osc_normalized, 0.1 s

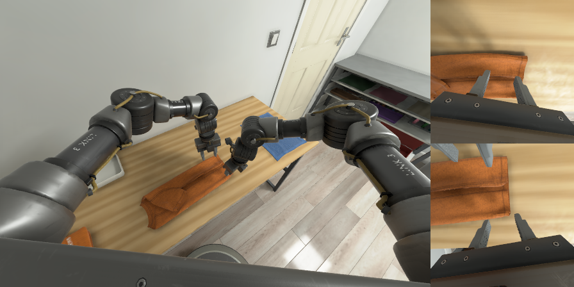R 502 -38 80, 17 15 -97, 73 -68 2, 52. L 570 75 80, -6 -5 -100, 43 -90 1, 52. Base. Head 5 50. Camera 127 6 710, 64 5 -77, 9 -100 0

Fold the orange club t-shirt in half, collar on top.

[0.009, 0.021, -0.021, 0.011, -0.003, -0.033, 0.05, 0.034, -0.023, -0.021, -0.002, 0.006, 0.086, 0.06, 0.000, 0.000, 0.000, 0.000, 0.000]
